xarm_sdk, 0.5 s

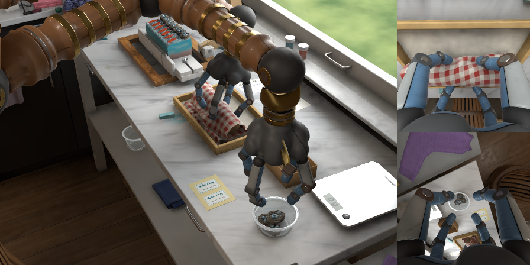R 591 -469 203, 0 0 -100, -39 92 0, 68, tips 0 -44 179, 44 0 179, 0 43 179, -44 0 179. L 725 44 48, -24 0 -97, 69 -70 -17, 84, tips 0 52 179, 52 3 179, -3 -52 179, -53 -6 179. Base. Camera 134 -1141 965, 32 73 -61, 90 -43 -4
right.set_servo_cartesian([590.7, -468.6, 203.1, 179.8, 0.2, -156.8])
right.set_gripper_position(295)
right.move_thumb(0.0, -44.0, 179.3)
right.move_index(44.0, -0.3, 178.6)
right.move_middle(0.1, 43.4, 179.3)
right.move_ring(-43.5, 0.0, 178.8)
left.set_servo_cartesian([724.8, 43.9, 48.1, -169.8, 9.9, 46.4])
left.set_gripper_position(365)
left.move_thumb(0.0, 51.8, 179.0)
left.move_index(52.4, 3.0, 178.9)
left.move_middle(-3.1, -51.6, 179.1)
left.move_ring(-52.8, -5.6, 178.9)
base.move(0.0, 0.0, 0.0)

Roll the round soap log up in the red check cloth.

right.set_servo_cartesian([590.8, -468.6, 203.1, 179.8, 0.2, -156.8])
right.set_gripper_position(294)
right.move_thumb(0.0, -43.8, 178.7)
right.move_index(44.1, -0.4, 178.5)
right.move_middle(0.2, 43.6, 179.3)
right.move_ring(-43.1, 0.1, 178.8)
left.set_servo_cartesian([725.4, 44.4, 46.0, -170.0, 9.4, 46.5])
left.set_gripper_position(292)
left.move_thumb(0.0, 42.9, 177.0)
left.move_index(39.4, 0.1, 176.1)
left.move_middle(-0.1, -37.4, 175.8)
left.move_ring(-37.8, -0.3, 175.5)
base.move(-0.1, 0.1, 0.0)
